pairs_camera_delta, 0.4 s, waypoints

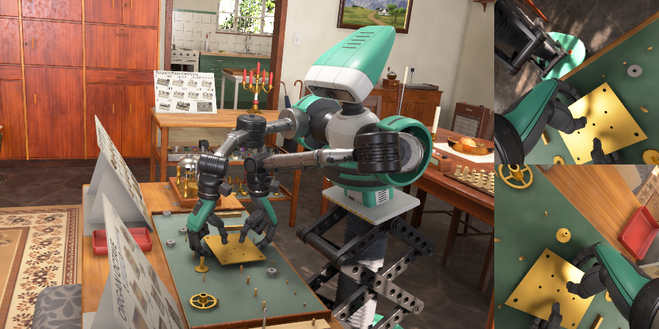R -84 215 1269, 42 79 44, -82 54 -19, 36, tips 15 21 124, 24 72 125, 7 72 126, -10 41 66, -21 40 59. L 8 212 1308, -55 84 3, -75 -47 -47, 36, tips 15 -22 124, 24 -72 125, 6 -72 125, -10 -40 67, -21 -39 60. Base. Camera 595, 8 -96 -27

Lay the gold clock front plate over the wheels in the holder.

R: position x=+1 y=+1 z=+1 rotation rx=+0.0 ry=+0.0 rz=+0.1 grip=+1 thumb thumb_x=+0 thumb_y=+0 thumb_z=+0 index index_x=+0 index_y=+0 index_z=+0 middle middle_x=+0 middle_y=+0 middle_z=+0 little little_x=-1 little_y=+0 little_z=-1 | L: position x=+0 y=+1 z=+0 rotation rx=-0.1 ry=+0.0 rz=+0.1 grip=+1 thumb thumb_x=+0 thumb_y=+0 thumb_z=+0 index index_x=+0 index_y=-3 index_z=+1 middle middle_x=+0 middle_y=+0 middle_z=+0 ring ring_x=-1 ring_y=+0 ring_z=-1 little little_x=+0 little_y=+0 little_z=+0 | base forward=+0 left=+0 turn_left=+0.0
